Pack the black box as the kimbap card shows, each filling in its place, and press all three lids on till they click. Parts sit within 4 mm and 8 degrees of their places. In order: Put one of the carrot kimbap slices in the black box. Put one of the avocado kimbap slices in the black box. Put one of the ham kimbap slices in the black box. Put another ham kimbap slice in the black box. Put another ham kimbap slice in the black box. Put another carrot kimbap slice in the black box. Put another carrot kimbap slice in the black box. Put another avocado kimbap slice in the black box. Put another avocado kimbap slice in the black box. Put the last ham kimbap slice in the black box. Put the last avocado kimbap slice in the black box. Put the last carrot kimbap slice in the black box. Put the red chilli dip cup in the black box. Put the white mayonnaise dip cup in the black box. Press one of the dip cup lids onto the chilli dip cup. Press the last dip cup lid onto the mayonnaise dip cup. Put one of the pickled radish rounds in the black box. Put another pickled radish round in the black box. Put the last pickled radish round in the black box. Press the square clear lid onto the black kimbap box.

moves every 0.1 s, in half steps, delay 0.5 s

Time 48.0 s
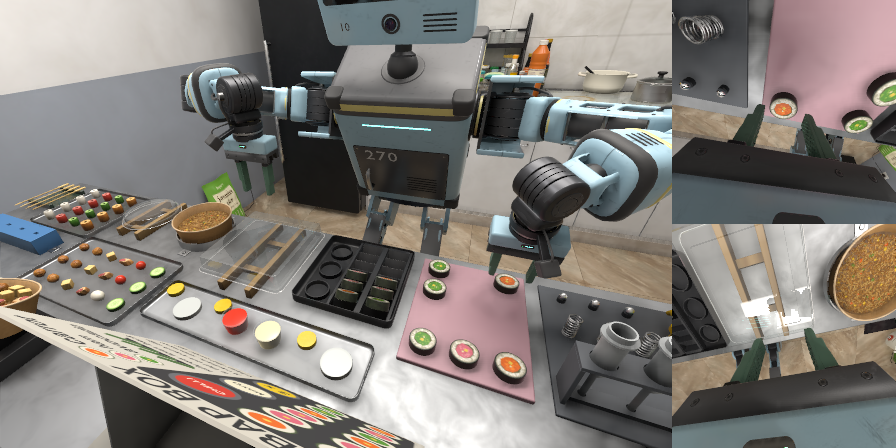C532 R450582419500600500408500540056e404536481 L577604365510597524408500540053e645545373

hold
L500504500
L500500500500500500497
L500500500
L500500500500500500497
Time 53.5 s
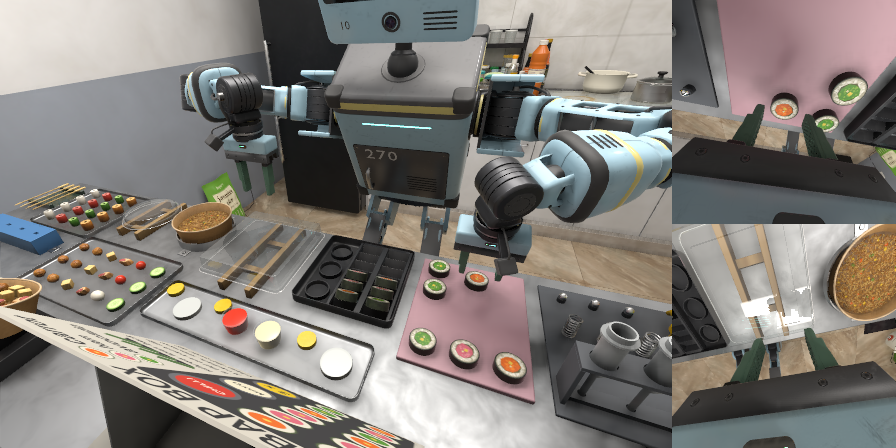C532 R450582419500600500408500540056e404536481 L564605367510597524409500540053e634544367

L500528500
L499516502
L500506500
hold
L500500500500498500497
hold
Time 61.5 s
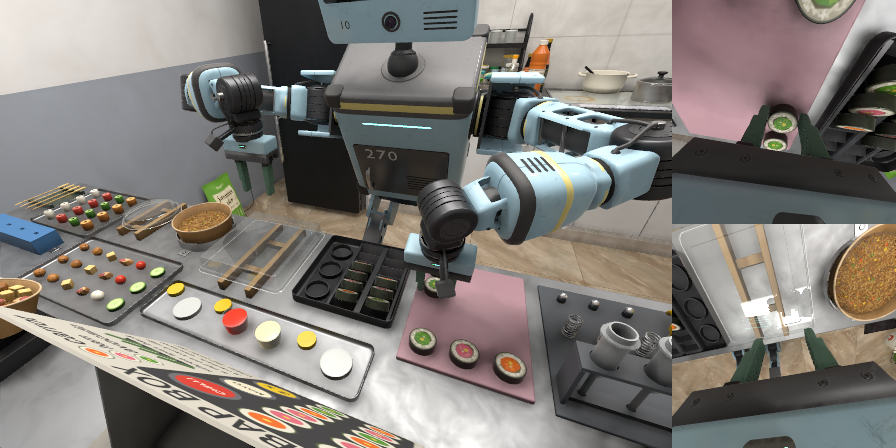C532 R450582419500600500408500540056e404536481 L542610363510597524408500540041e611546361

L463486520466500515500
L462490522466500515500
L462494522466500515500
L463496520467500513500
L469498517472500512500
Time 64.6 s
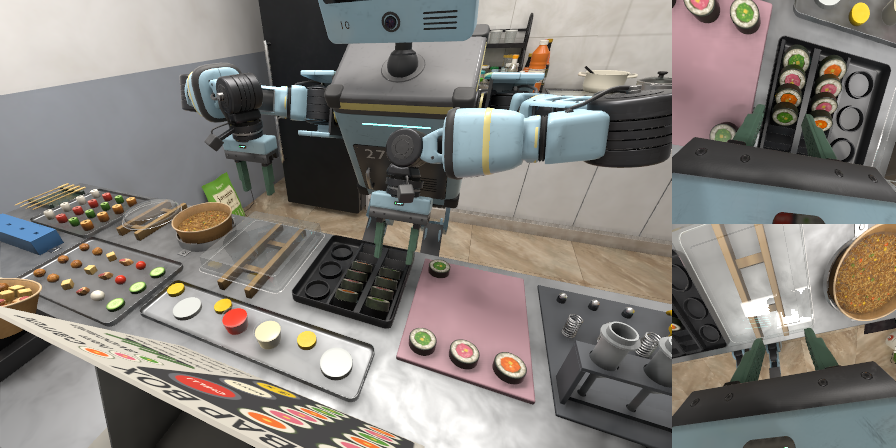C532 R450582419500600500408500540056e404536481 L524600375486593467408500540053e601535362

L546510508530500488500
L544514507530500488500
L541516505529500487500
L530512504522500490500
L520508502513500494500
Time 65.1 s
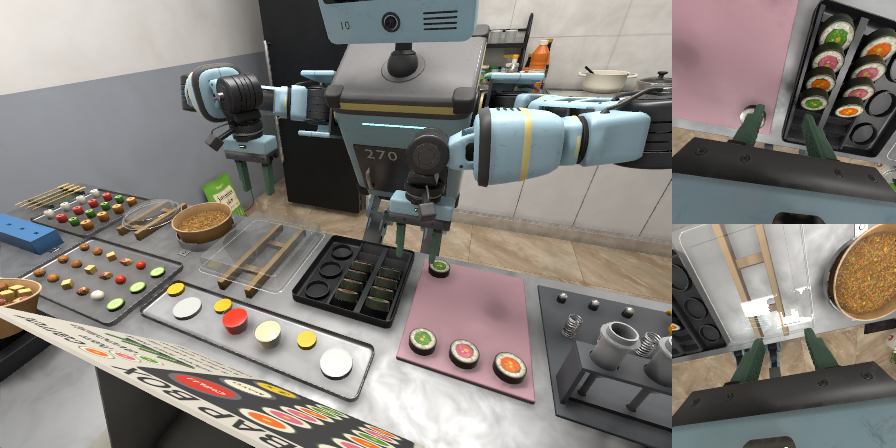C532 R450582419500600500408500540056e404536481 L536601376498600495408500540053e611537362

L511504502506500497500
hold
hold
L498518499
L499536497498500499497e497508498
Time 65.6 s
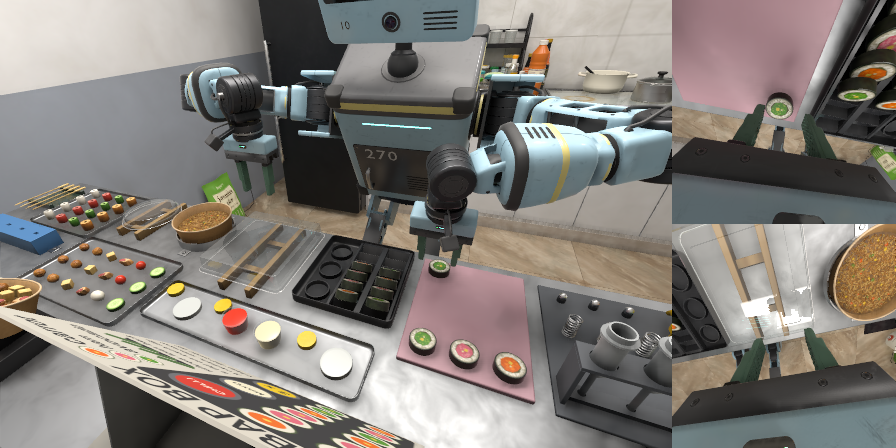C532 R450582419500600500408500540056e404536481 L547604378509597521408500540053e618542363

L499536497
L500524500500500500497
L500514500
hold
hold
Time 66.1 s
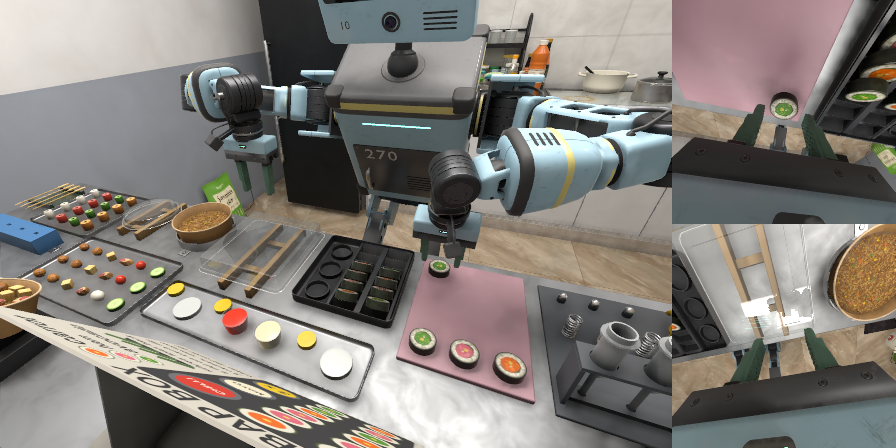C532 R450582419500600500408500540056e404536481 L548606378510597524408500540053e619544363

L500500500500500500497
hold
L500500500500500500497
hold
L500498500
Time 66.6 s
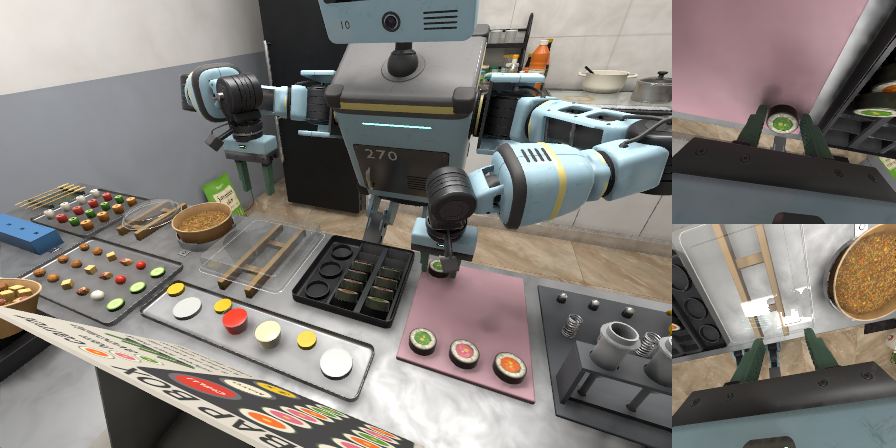C532 R450582419500600500408500540056e404536481 L548612378511597524408500540047e618546362

L500486500
L497470501499500502497
L486456504494500503500
L470448508485500505500
L451452513476500509500
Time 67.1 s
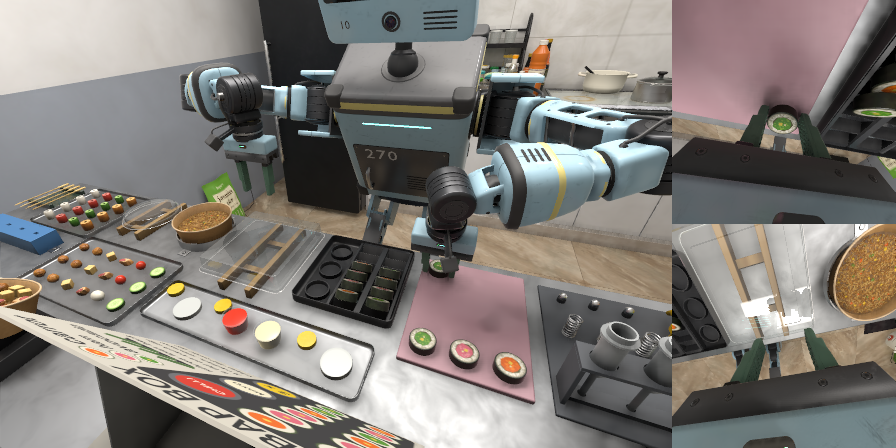C532 R450582419500600500408500540056e404536481 L548612378511597524408500540042e618546362

L435464515470500512497e453458498
L430478517466500515496
L430486517466500515508
L430490517466500515508
L430492517466500515500
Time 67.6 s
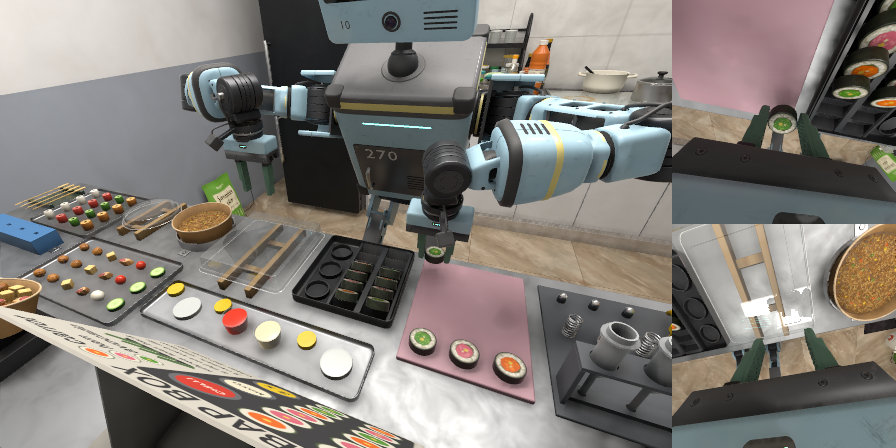C532 R450582419500600500408500540056e404536481 L543602379507598516408500540040e617541362

L430494517468500516500
L433496516468500516500
L449498512474502513500e437482516
L467500509484502507500
L484500504492500502500
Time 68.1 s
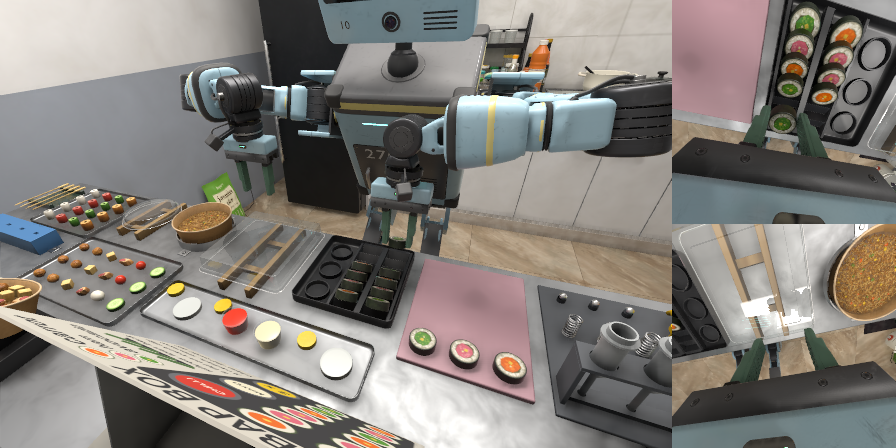C532 R450582419500600500408500540056e404536481 L524596384494598484408501540038e600532362

hold
hold
hold
L500522500
L501542498
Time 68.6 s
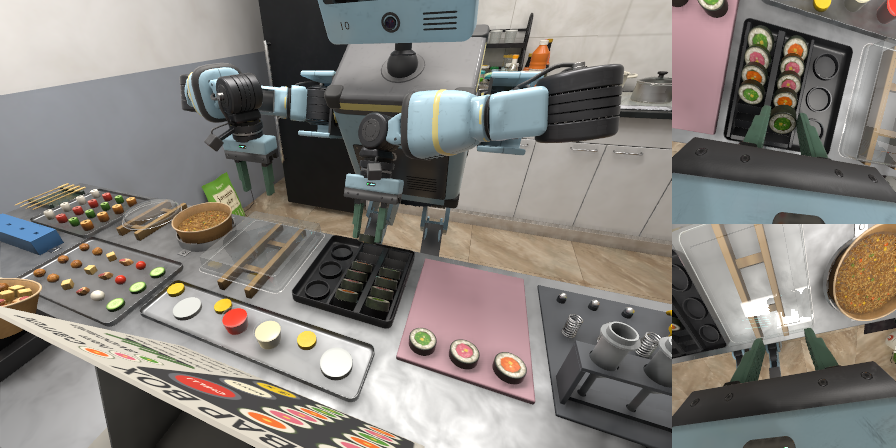C532 R450582419500600500408500540056e404536481 L510596387483591462408500540037e582527366

L501552498499500502500
L500550500
L501536503
L500520500500500500511
L500508500
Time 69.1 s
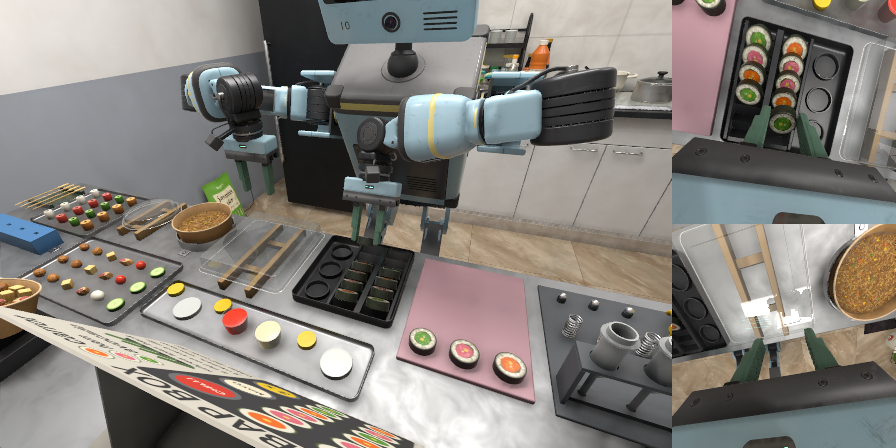C532 R450582419500600500408500540056e404536481 L510599387484591461408500540037e580528366

hold
hold
L500498500
L500488500
L501476498
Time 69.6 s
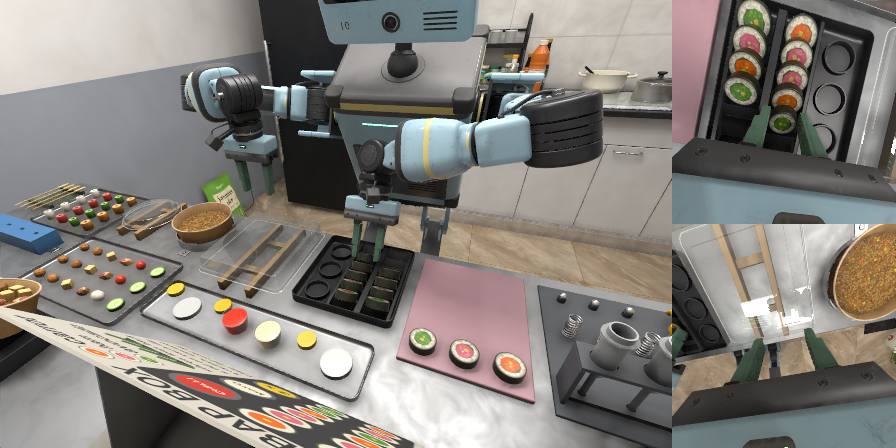C532 R450582419500600500408500540056e404536481 L510609387483590461408500540045e578535365

L505462491504500498500
L512456479506500497505
L524470456515500495500
L536490435521500492500
L544500421524500491500e576512489
L547504416525500489500e571510493
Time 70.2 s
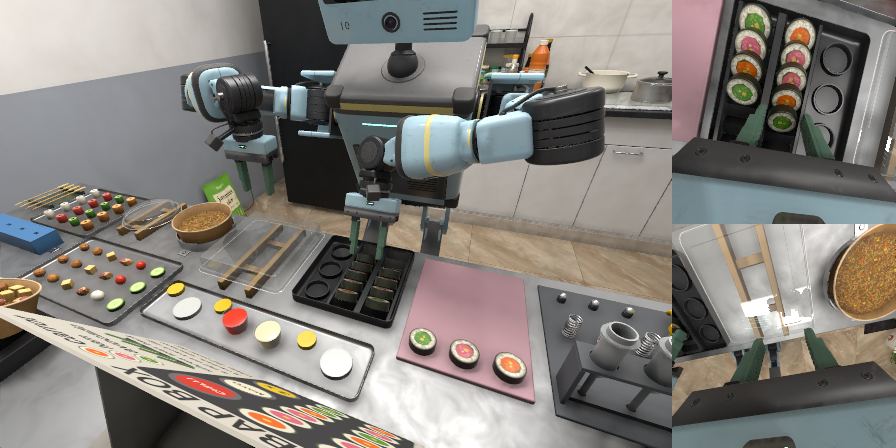C532 R450582419500600500408500540056e404536481 L510606387483590461408500540048e579534365

L550506416525500489500
L549506417525500489500
L547504416525500489500
L548508414526500487500
L548510414525500489500
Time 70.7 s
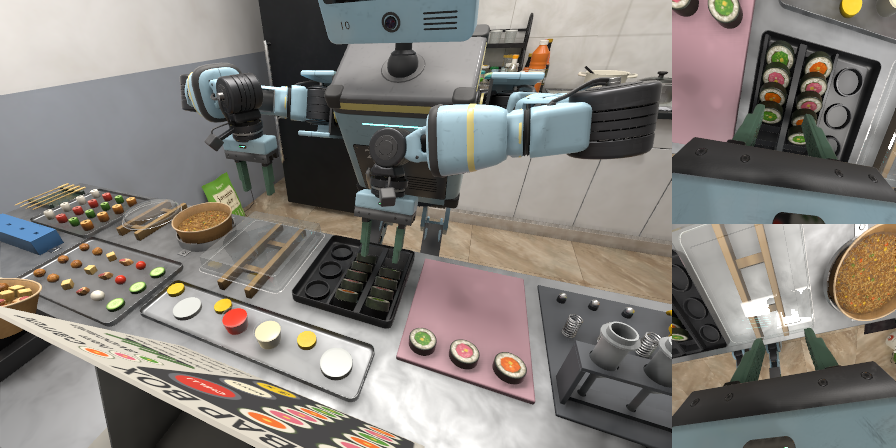C532 R450582419500600500408500540056e404536481 L518600373489596475408500540053e595532363

L548512419525500489500
L547512421523500488500
L543512423522500490500
L533508440516500493500
L522504462510500494500
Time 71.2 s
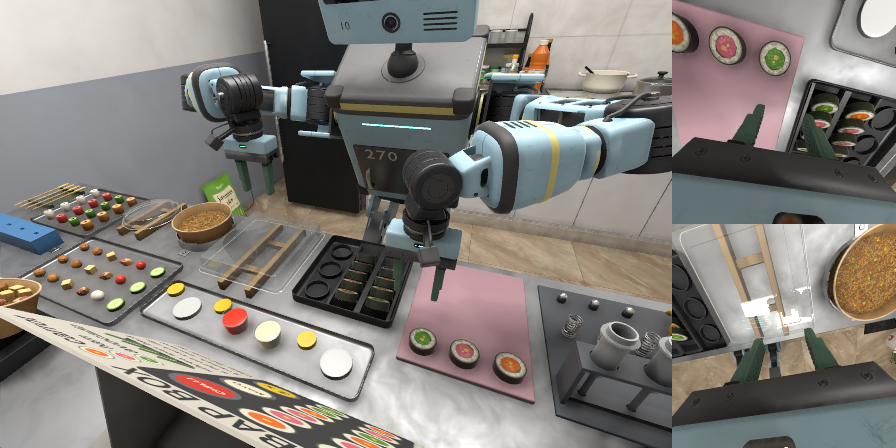C532 R450582419500600500408500540056e404536481 L531601350500600500408500540053e606538362

L510502483
hold
hold
L499518497
L499534497500500500497e492512498
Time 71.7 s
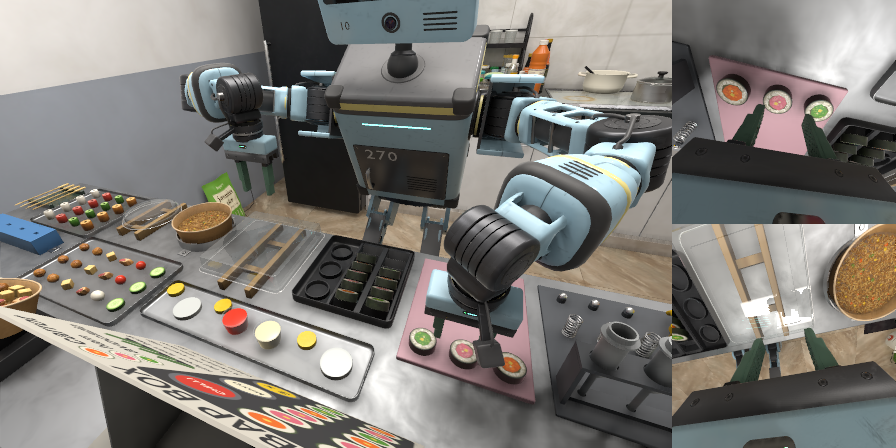C532 R450582419500600500408500540056e404536481 L543604329509597522408499540053e601544361

L498534499e489508498
L498524499e496508500
L500512500500500500497
L502506501
hold
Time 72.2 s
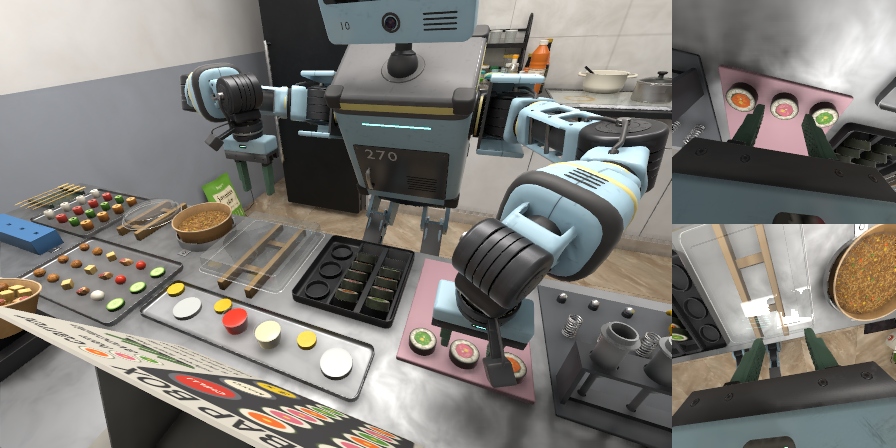C532 R450582419500600500408500540056e404536481 L544606327510597524408500540053e599546361

L500500500500500500497
hold
L500500500500500500497
hold
L500498500
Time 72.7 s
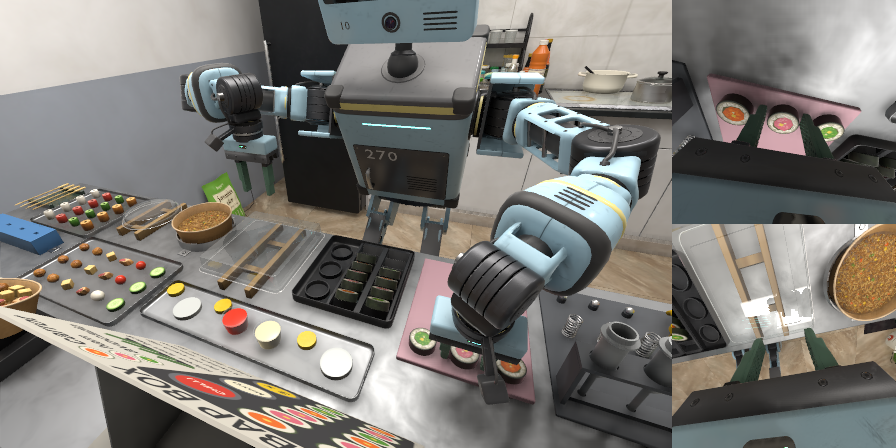C532 R450582419500600500408500540056e404536481 L544612327510596524408500540047e598548361

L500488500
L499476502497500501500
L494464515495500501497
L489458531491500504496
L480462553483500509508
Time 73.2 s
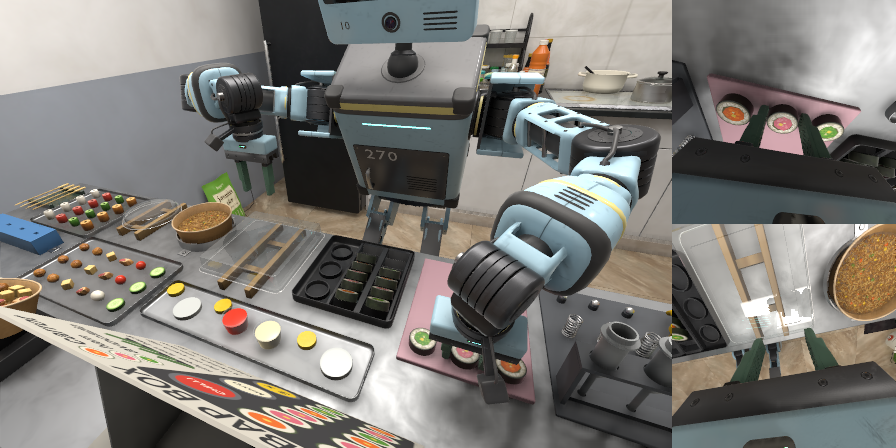C532 R450582419500600500408500540056e404536481 L544612327510596524408500540043e598548361

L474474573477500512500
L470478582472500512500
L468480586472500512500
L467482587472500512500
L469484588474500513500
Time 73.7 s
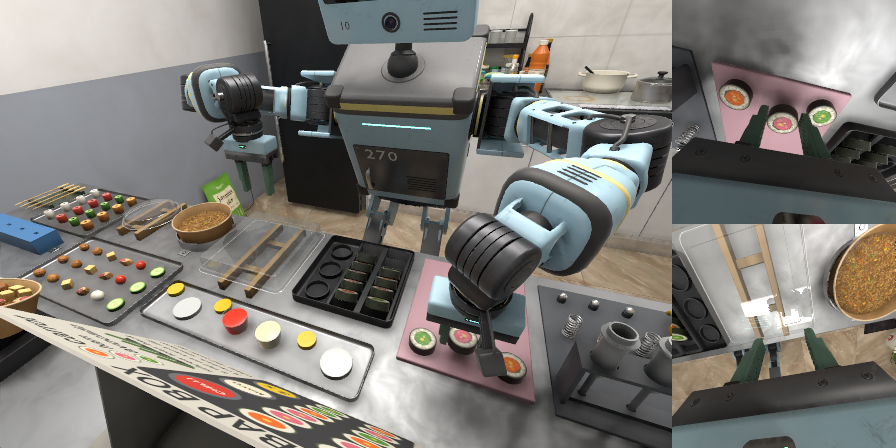C532 R450582419500600500408500540056e404536481 L542604330509598520408500540043e602543361

L467486587471500513500e488468505
L467490587471500513500
L470494587472500512500
L471498581475500511500
L479500560482500508500
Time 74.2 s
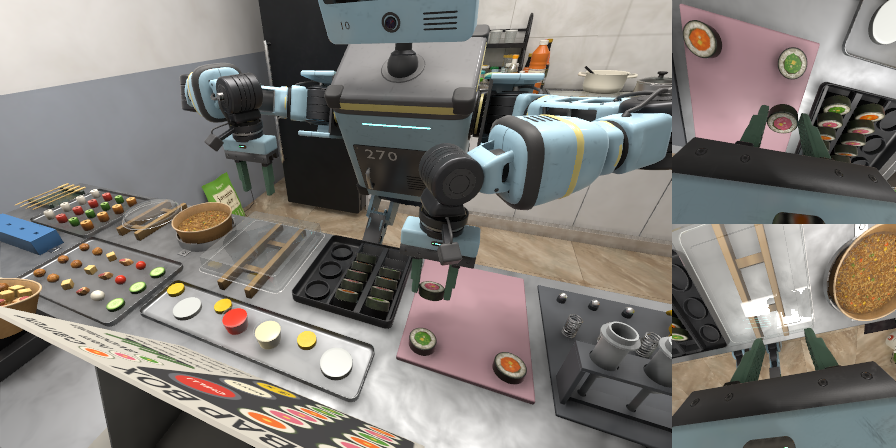C532 R450582419500600500408500540056e404536481 L534598352498600493408501540042e612536362

L487500539487500506500
L493500519
hold
hold
hold
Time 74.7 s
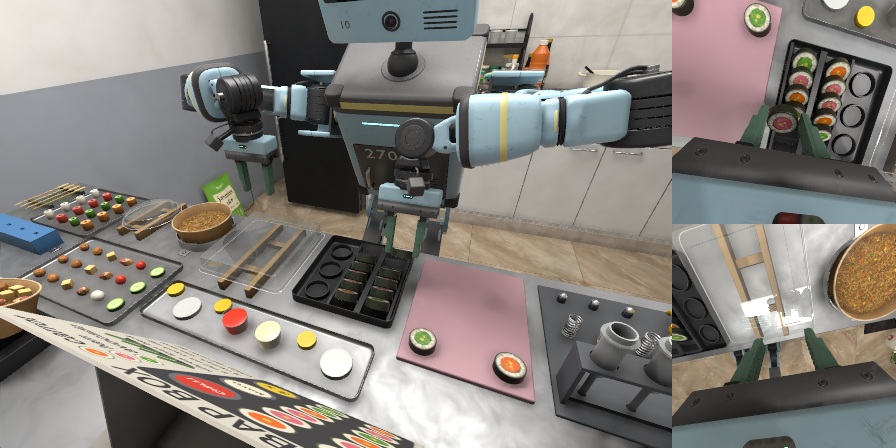C532 R450582419500600500408500540056e404536481 L526596376486593467408500540042e603529363

L499522497
L498542496498500499500
L498552499
L498548499e490526494
L500536500e496514495
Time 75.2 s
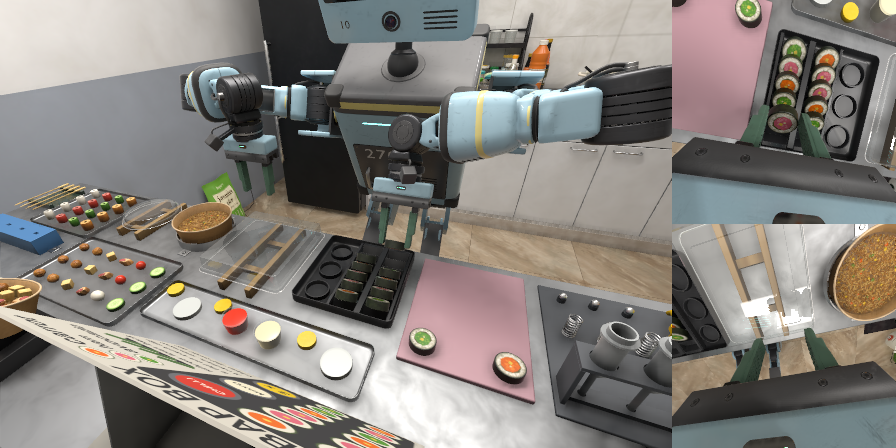C532 R450582419500600500408500540056e404536481 L524596381483591462408500540042e598528364

L500520500500500500510
L502508501500500500506
L500502500
L500500500
L500498500
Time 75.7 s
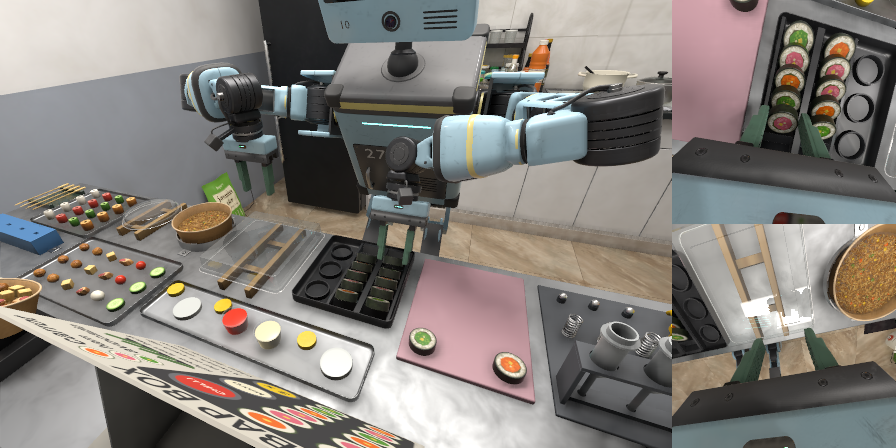C532 R450582419500600500408500540056e404536481 L524607381483591461408500540042e595534362

L500488500
L501476498
L500462493503500499500
L501456482508500498505
L504470461515500495500
L507488441522500490500
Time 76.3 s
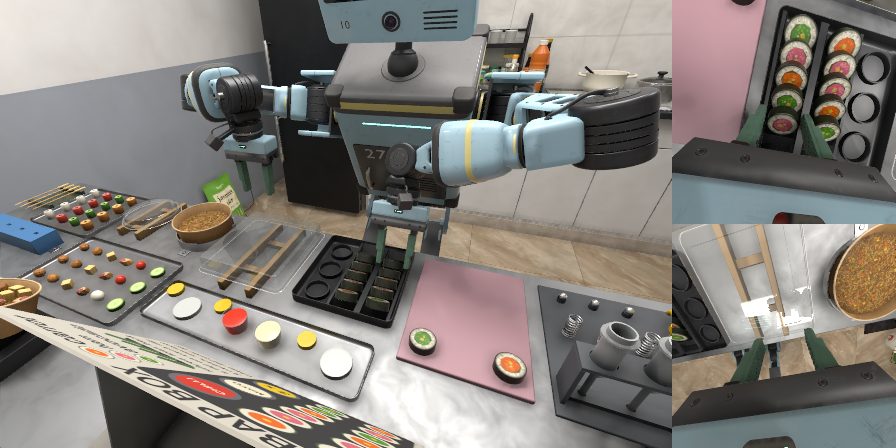C532 R450582419500600500408500540056e404536481 L524608381483591461408500540048e594535362

L508500428528500488500
L509504422530500488500
L510506420531500486500
L507506421530500488500
L507508421530500488500
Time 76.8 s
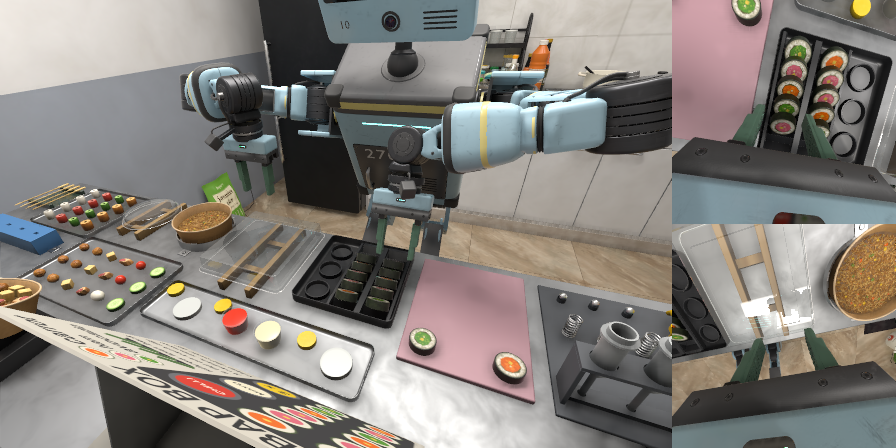C532 R450582419500600500408500540056e404536481 L524600376485593467408500540053e600531363

L509510422530500488500
L511514423529500487500
L508516428526500487500
L505512445519500491500
L505508464512500495500
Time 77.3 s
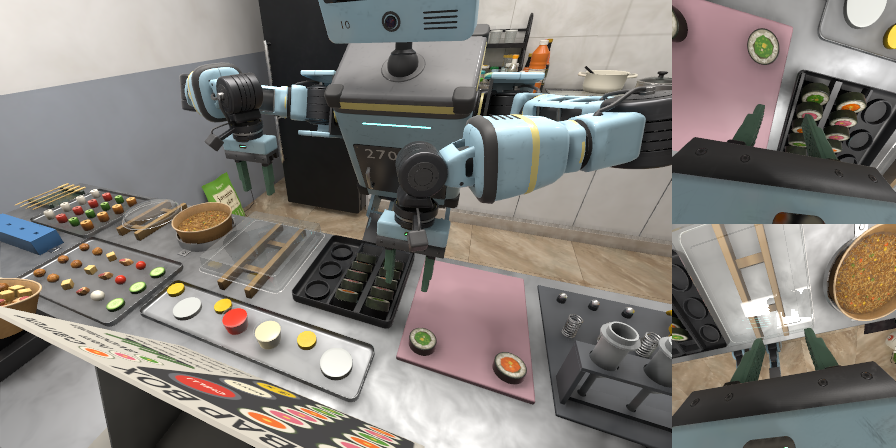C532 R450582419500600500408500540056e404536481 L527600355498600495408500540053e604536362

L504504481505500496500
L501502494
hold
hold
L501518498
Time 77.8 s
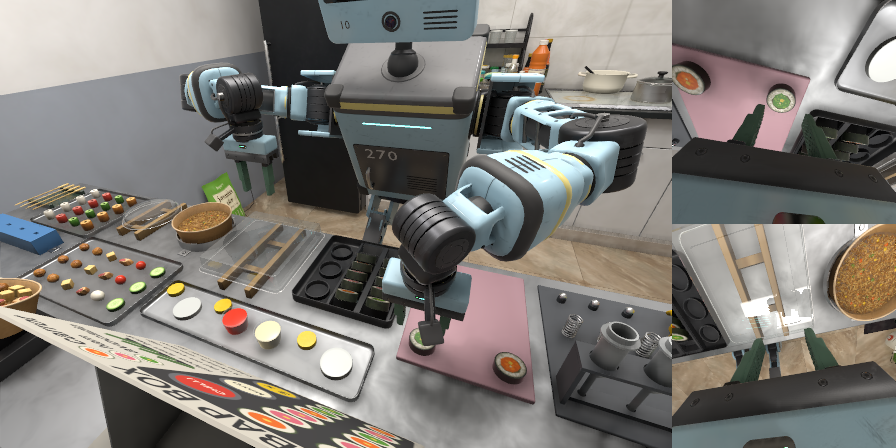C532 R450582419500600500408500540056e404536481 L528604336509597522408500540053e590544361

L498536499500500500497e499512502
L498536499e493510500
L498522499500500500497
L500510500
hold
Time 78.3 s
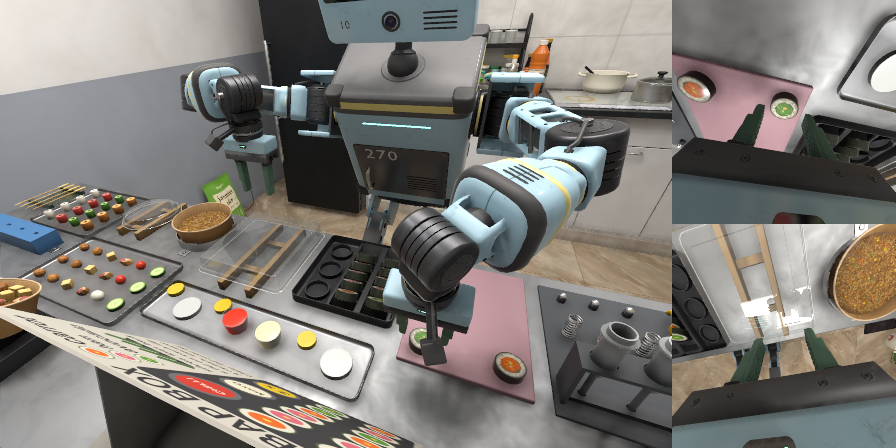C532 R450582419500600500408500540056e404536481 L529605333511597524408500540053e587545362

hold
L500500500499500502497
hold
L501500498500500500497
hold
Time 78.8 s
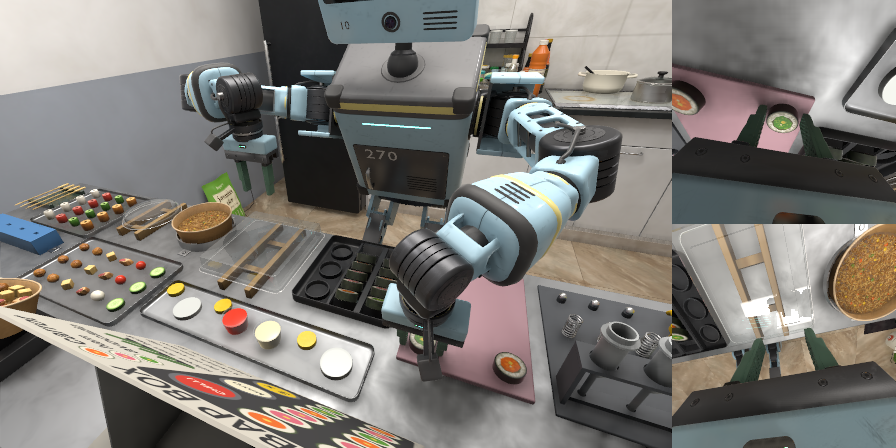C532 R450582419500600500408500540056e404536481 L529612333511596524408500540047e586548362

L500498500
L500488500
L500472504500500500497
L494456518495500501496
L490450536488500505508
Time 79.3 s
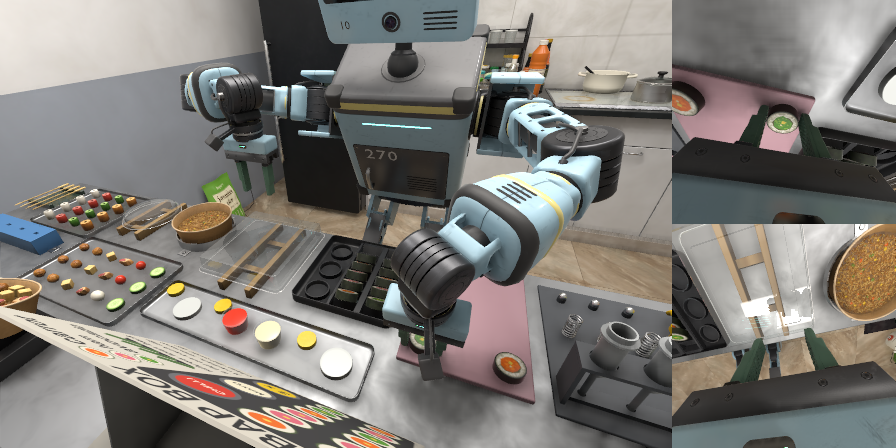C532 R450582419500600500408500540056e404536481 L529612333510597524408500540043e587548362

L483456560483500509508
L479466578478500510500
L478478589475500511500
L475486594474500513508
L474490596472500512500
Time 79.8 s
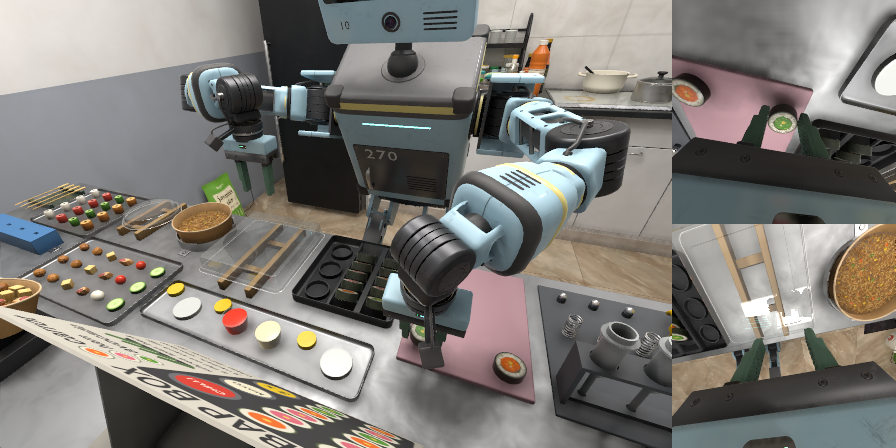C532 R450582419500600500408500540056e404536481 L528606335510597522408500540040e589544362

L475492597472500512500e490462508
L475494597472500512500
L475494597472500512508
L474496596472500512500
L475496590474500513500
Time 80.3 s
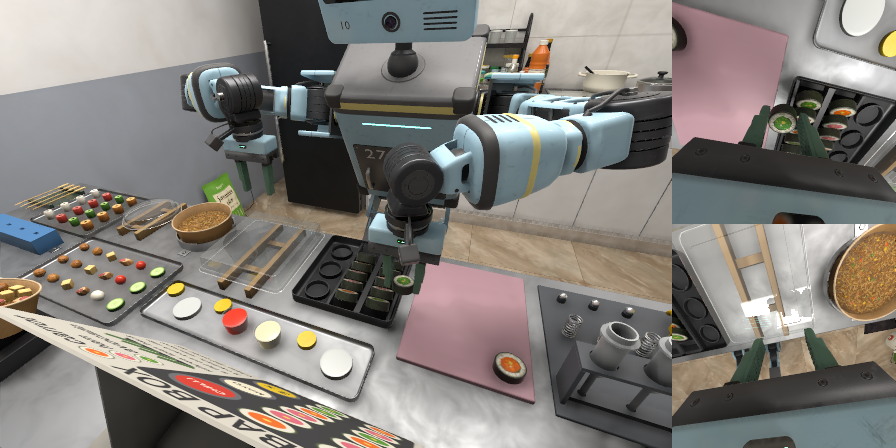C532 R450582419500600500408500540056e404536481 L523598356500600500408500540039e599535362

L482498570481500509500
L488500548487500506500
L493502524494500503500
hold
hold
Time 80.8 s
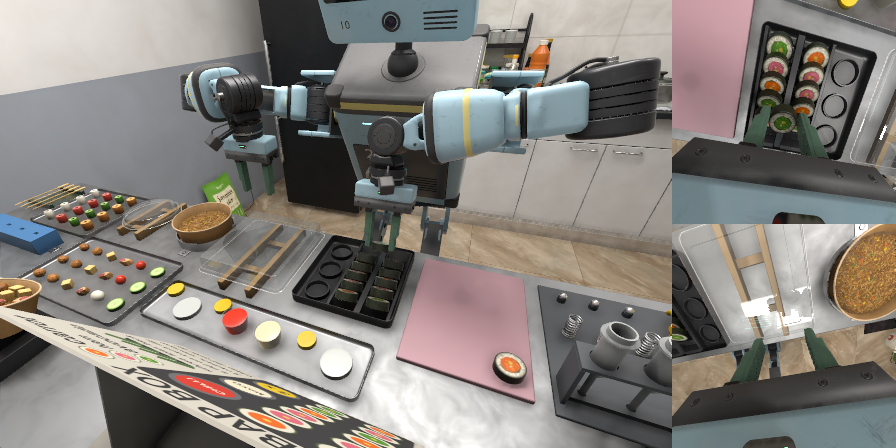C532 R450582419500600500408500540056e404536481 L516596383488595472408500540038e589525365

L500522500500500500500
L500542500497500501500
L500552500
L500550500e486524496
L500536500
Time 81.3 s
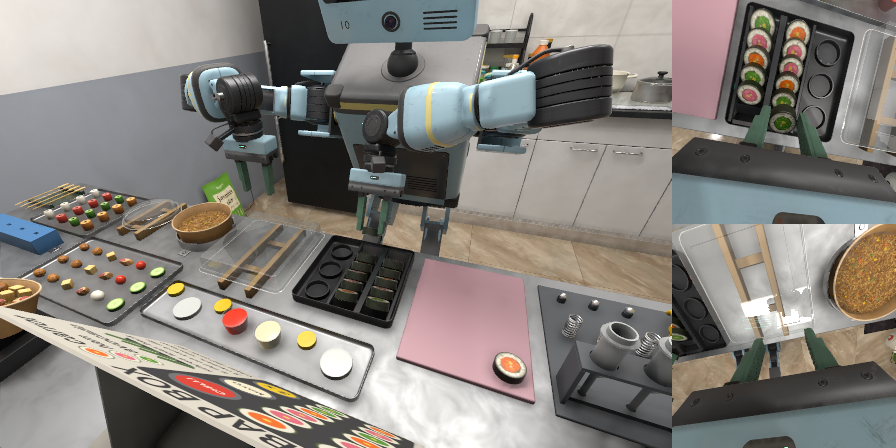C532 R450582419500600500408500540056e404536481 L513596394483591462408500540037e579522368

L500520500500500500511
L500508500
L500502500
hold
L500498500
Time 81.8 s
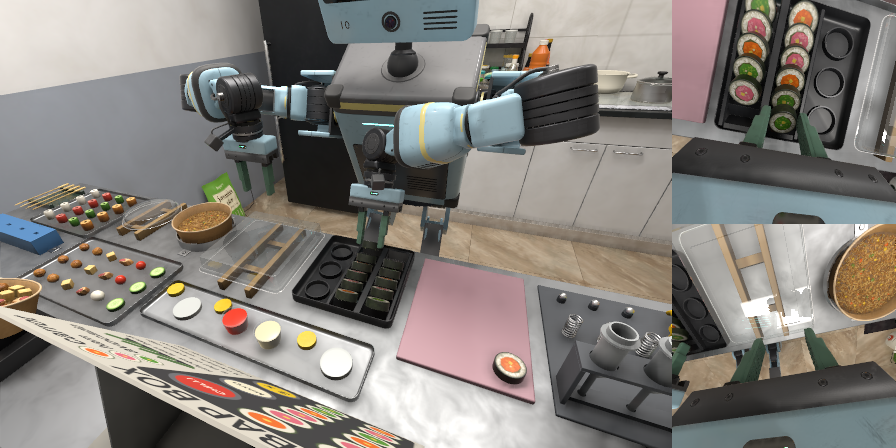C532 R450582419500600500408500540056e404536481 L513606394483590461408500540037e575528368

L500486500
L501472498
L507462488503500499500
L515458474506500497505
L531470451513500494500
L544490429518500492500
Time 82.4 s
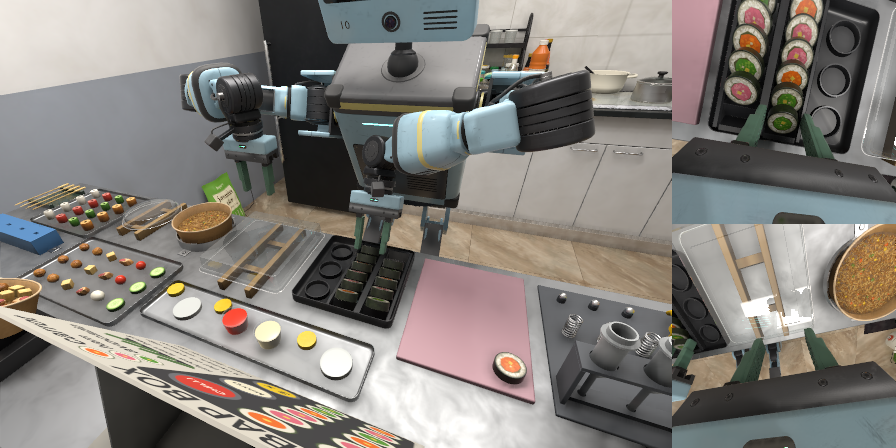C532 R450582419500600500408500540056e404536481 L513609394483590461408500540048e574530367

L551502417521500492500
L555504414524500491500e593516492
L555506414524500491500
L556506412521500492500
L556506412519500491500
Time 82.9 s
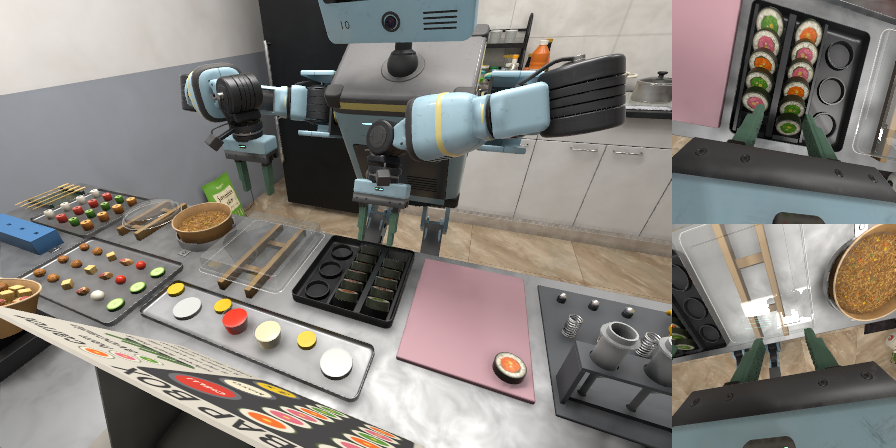C532 R450582419500600500408500540056e404536481 L517600388485593465408500540053e585525366

L554506411520500489500
L553508413522500490500
L555508414522500490500e516516500
L555510414521500492500e499512497
L554508411519500491500
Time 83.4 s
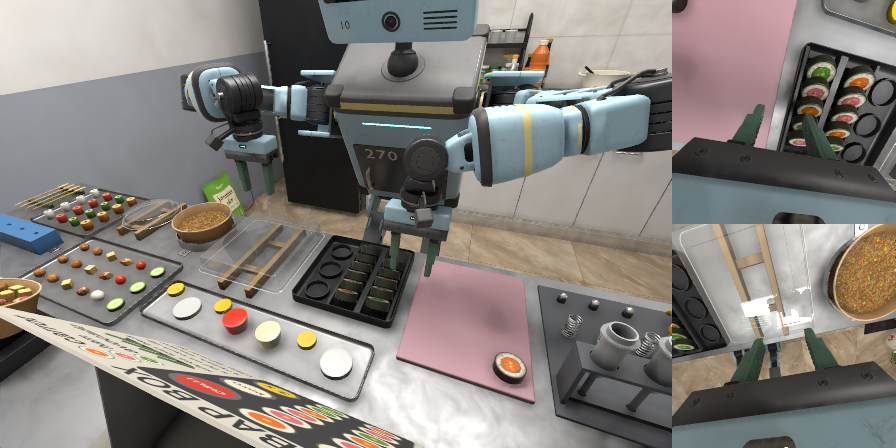C532 R450582419500600500408500540056e404536481 L531601364493599486408499540053e610531363

L553508413519500491500
L552508419519500491500
L539506437514502492500
L524502459509502493500
L511500481
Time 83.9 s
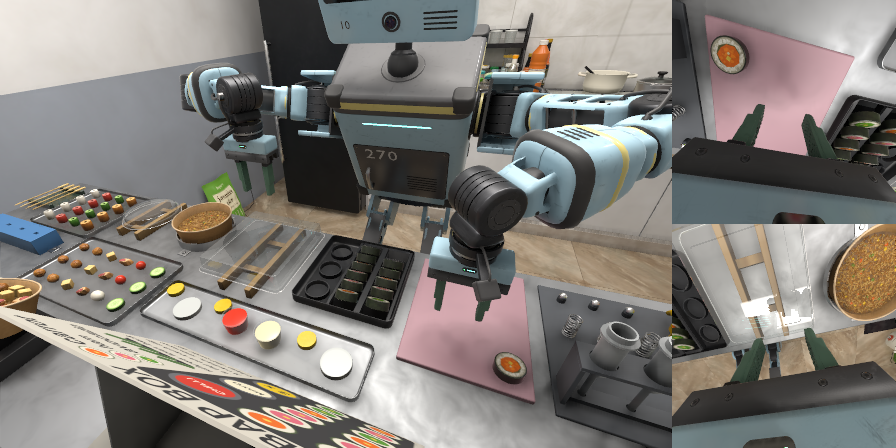C532 R450582419500600500408500540056e404536481 L547603340503600508408499540053e616536363

L503500495501500498500
hold
hold
L499520502
L499536502498500499497
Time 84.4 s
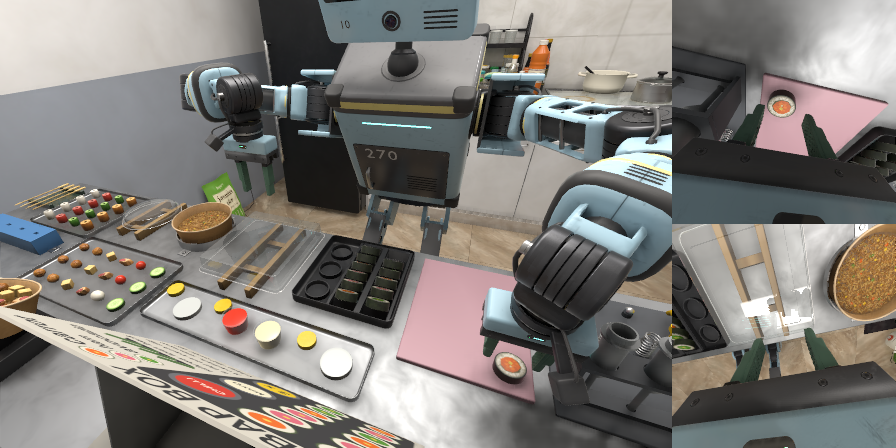C532 R450582419500600500408500540056e404536481 L558604321510597524408499540053e608542361

L500536500
L498524499
L497514501500500500496
hold
hold
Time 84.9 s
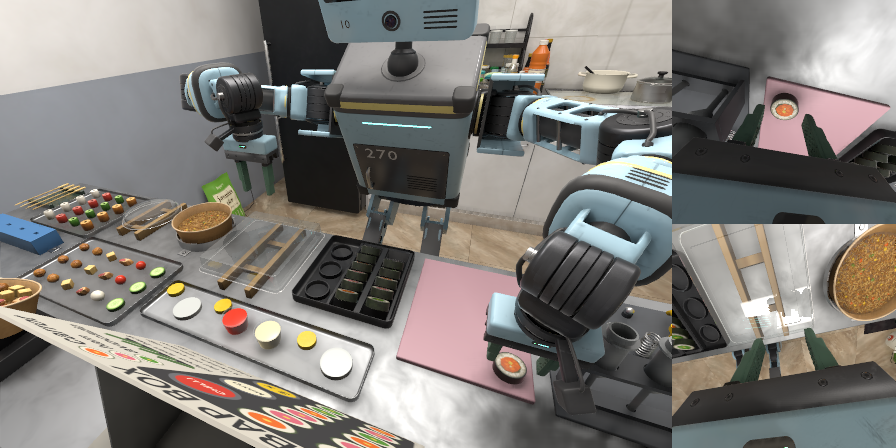C532 R450582419500600500408500540056e404535481 L559606320510596524408500540053e607543361

L500498500499500502497
hold
L502500501500500500497
L500500500
L500500500500500500497
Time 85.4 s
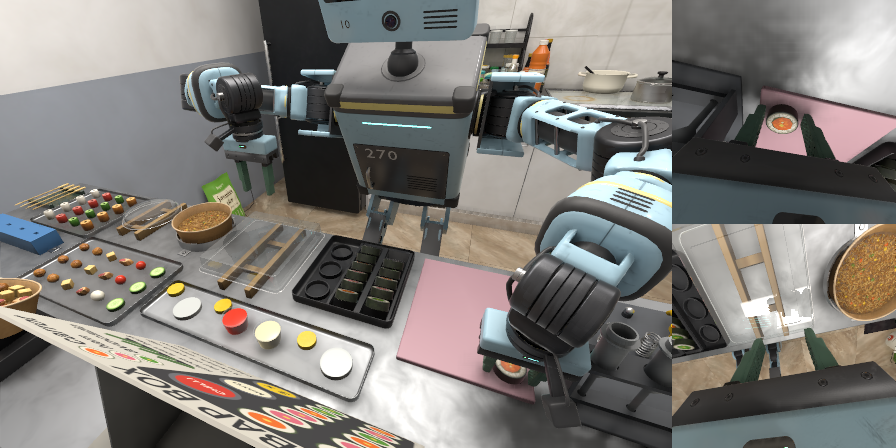C532 R450582419500600500408500540056e404536481 L558612320511597524408501540049e606546361

L500500500
L500498500
L500488500
L499474502
L493464517496500502500
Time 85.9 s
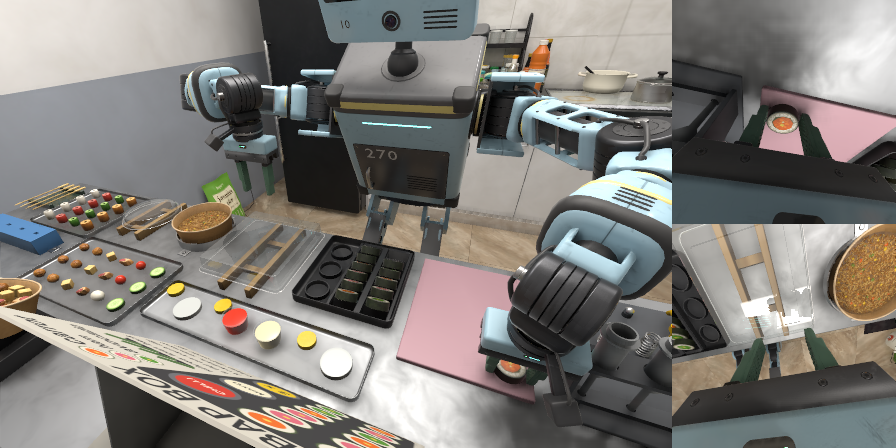C532 R450582419500600500408500540056e404536481 L558612320510597523408500540043e607545361

L484460535491500504500
Re501500498 L473466558484500507500e545464510
L463478578481500509500e550468513
L460484588478500510500e540474512
L456486590478500510500e531478511
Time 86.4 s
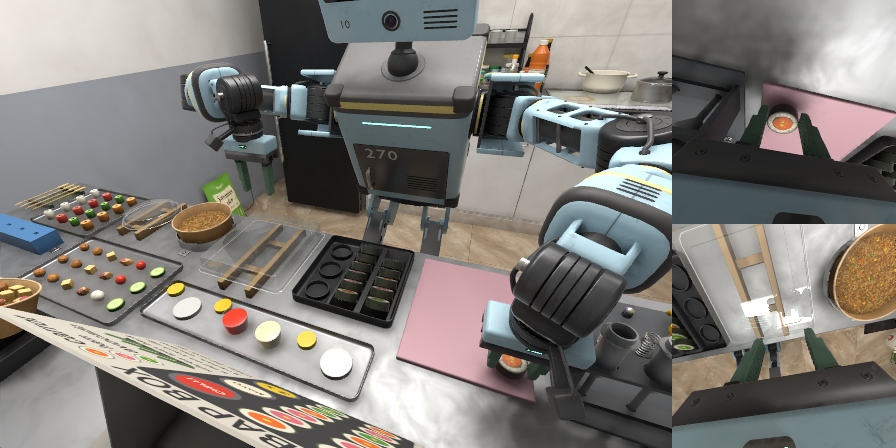C532 R450582419500600500408500540056e404536481 L558608321510597523408500540042e607544361

L456486590477500512500e516474509
L457486589477500512500e503476506
L456484590478500510500
L456486590478500510500
L457488589475500511500
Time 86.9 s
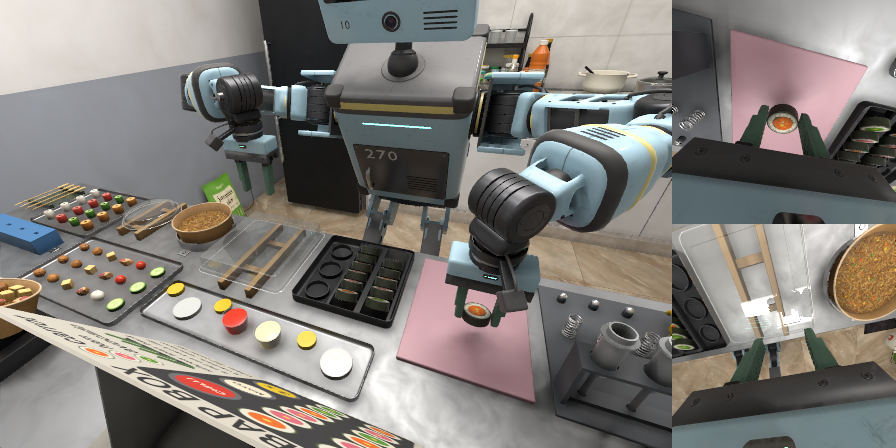C532 R450582419500600500408500540056e404536481 L549601340503600505408500540042e619536364

L456490590475500511500
L459494590478500510500
L460496583479500508500e418470501
L470500563483500509500e424478507
L480502542490498506500
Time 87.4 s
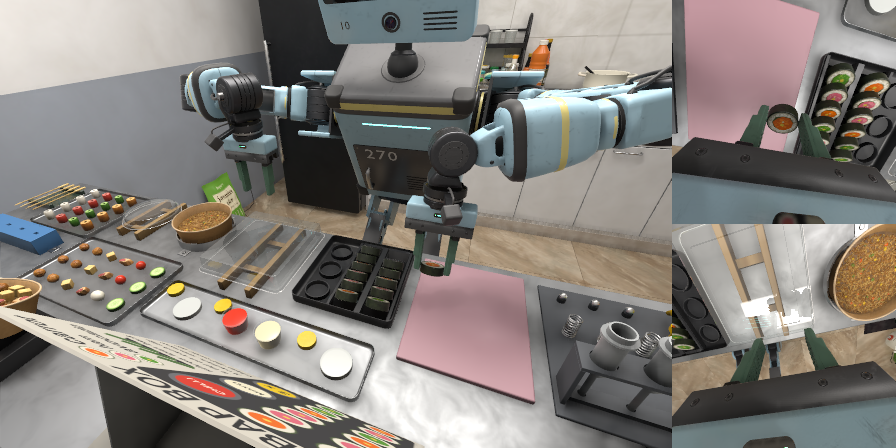C532 R450582419500600500408500540056e404536481 L538597365492598481408500540042e618529365

L491502520496498502500
hold
hold
L500520500500502500500
L500542500
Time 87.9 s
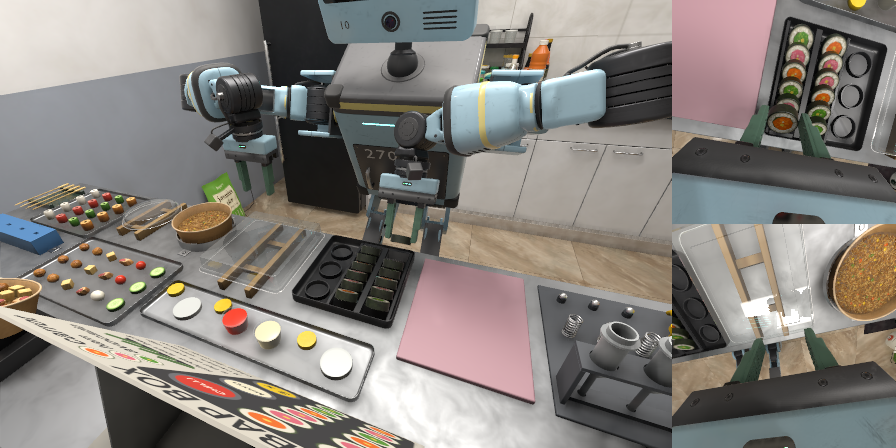C532 R450582419500600500408500540056e404536481 L528596386484591463408500540042e599522365

L500552500
L501550498
L500534500
R499500497 L500518500498500499506
R499504486 L500508500
